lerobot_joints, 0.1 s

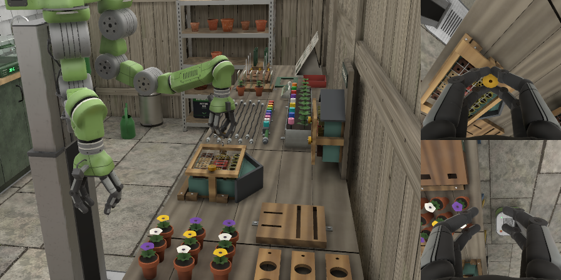R joints 60 -11 77 50 114 155 -126, 295 -569 208, 0 0 -100, -100 -1 0, 42, tips 18 -29 146, 18 29 146, -18 29 146, -18 -29 147. L joints -10 -16 75 50 126 140 -2, 491 123 159, 0 0 -100, 74 67 0, 0, tips 19 6 145, 18 -8 145, -18 -7 145, -18 6 146. Torso joints 827. Base. Camera 788 -1544 771, -19 92 -35, 98 19 -3
{"right_j1.pos": 60.2, "right_j2.pos": -11.2, "right_j3.pos": 77.1, "right_j4.pos": 49.5, "right_j5.pos": 114.2, "right_j6.pos": 154.8, "right_j7.pos": -126.4, "right_grip.pos": 33, "right_thumb_x.pos": 18.4, "right_thumb_y.pos": -28.9, "right_thumb_z.pos": 146.2, "right_index_x.pos": 18.4, "right_index_y.pos": 28.7, "right_index_z.pos": 146.5, "right_middle_x.pos": -18.4, "right_middle_y.pos": 28.7, "right_middle_z.pos": 146.3, "right_ring_x.pos": -18.4, "right_ring_y.pos": -28.6, "right_ring_z.pos": 146.7, "left_j1.pos": -10.1, "left_j2.pos": -16.3, "left_j3.pos": 75.1, "left_j4.pos": 50.3, "left_j5.pos": 125.8, "left_j6.pos": 140.3, "left_j7.pos": -1.6, "left_grip.pos": 0, "left_thumb_x.pos": 19.3, "left_thumb_y.pos": 6.0, "left_thumb_z.pos": 145.0, "left_index_x.pos": 18.4, "left_index_y.pos": -7.8, "left_index_z.pos": 145.2, "left_middle_x.pos": -18.4, "left_middle_y.pos": -7.2, "left_middle_z.pos": 145.0, "left_ring_x.pos": -18.4, "left_ring_y.pos": 5.7, "left_ring_z.pos": 145.5, "t1.pos": 827.2, "forward.pos": 0.0, "left.pos": 0.0, "turn_left.pos": 0.0}

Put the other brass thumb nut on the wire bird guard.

{"right_j1.pos": 60.2, "right_j2.pos": -11.3, "right_j3.pos": 77.3, "right_j4.pos": 49.5, "right_j5.pos": 114.1, "right_j6.pos": 154.9, "right_j7.pos": -126.5, "right_grip.pos": 33, "right_thumb_x.pos": 18.4, "right_thumb_y.pos": -28.3, "right_thumb_z.pos": 146.2, "right_index_x.pos": 18.4, "right_index_y.pos": 28.5, "right_index_z.pos": 146.4, "right_middle_x.pos": -18.4, "right_middle_y.pos": 28.8, "right_middle_z.pos": 146.3, "right_ring_x.pos": -18.4, "right_ring_y.pos": -28.8, "right_ring_z.pos": 146.7, "left_j1.pos": -10.3, "left_j2.pos": -15.7, "left_j3.pos": 73.3, "left_j4.pos": 51.4, "left_j5.pos": 126.6, "left_j6.pos": 139.9, "left_j7.pos": 2.5, "left_grip.pos": 0, "left_thumb_x.pos": 18.8, "left_thumb_y.pos": 1.7, "left_thumb_z.pos": 143.2, "left_index_x.pos": 18.4, "left_index_y.pos": 0.8, "left_index_z.pos": 141.9, "left_middle_x.pos": -18.4, "left_middle_y.pos": 0.1, "left_middle_z.pos": 142.0, "left_ring_x.pos": -18.4, "left_ring_y.pos": -3.6, "left_ring_z.pos": 141.3, "t1.pos": 827.2, "forward.pos": -0.2, "left.pos": -0.2, "turn_left.pos": 0.0}
